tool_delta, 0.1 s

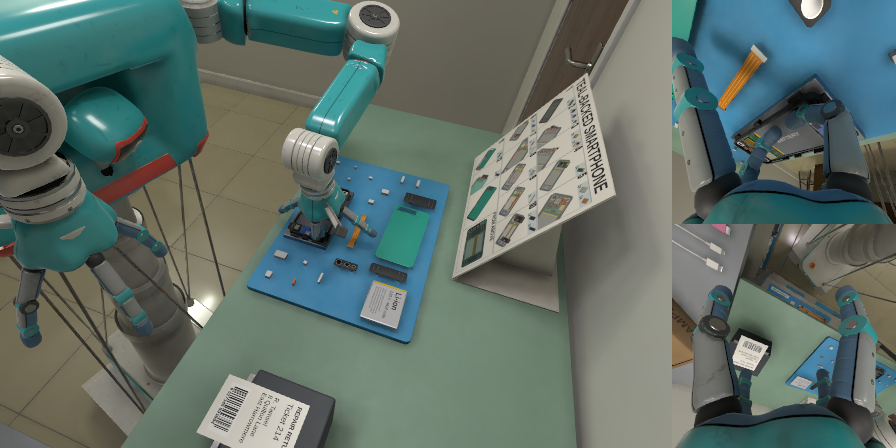R -231 368 256, 0 100 0, 59 0 81, 126, tips 0 -73 123, 72 0 123, 0 72 123, -72 0 123. L 16 563 565, 16 96 25, -32 29 -90, 10, tips 0 10 109, 96 0 109, 0 -13 111, -96 0 108. Camera 592, 4 70 71, 100 -6 0

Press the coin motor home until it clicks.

R499501500500500500500 L500497494502499500510t500510506i500500500m500499500r500500500
